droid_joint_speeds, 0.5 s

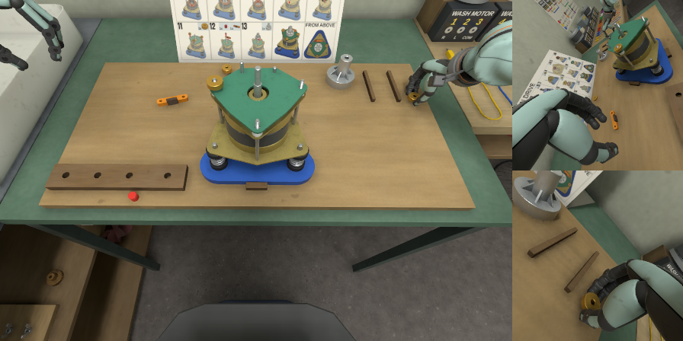R joints 80 81 -75 93 83 -53 57, 629 -367 830, -1 0 -100, 100 -1 -1, 19, tips 13 24 105, 20 55 105, 5 54 105. L joints 110 100 -81 106 147 -73 -8, 502 299 1025, 1 0 -100, -56 83 0, 29, tips 13 -18 104, 20 -59 105, 5 -60 105. Torso joints 148. Base. Head 0 46. Camera 202 0 1239, 49 0 -87, 0 -100 0

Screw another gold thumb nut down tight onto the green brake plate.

[0.03, 0.03, 0.02, 0.01, 0.08, -0.03, -0.07, 0.96, -0.001, -0.007, 0.004, -0.001, 0.001, 0.001, 0.001, 0.004, 0.002, 0.00, 0.00, 0.00, 0.00, 0.00, 0.00, 0.00, 0.64, 0.000, 0.000, 0.000, 0.000, 0.000, 0.000, 0.000, 0.000, 0.000, 0.000, 0.000, 0.000, 0.000, 0.00, 0.00]
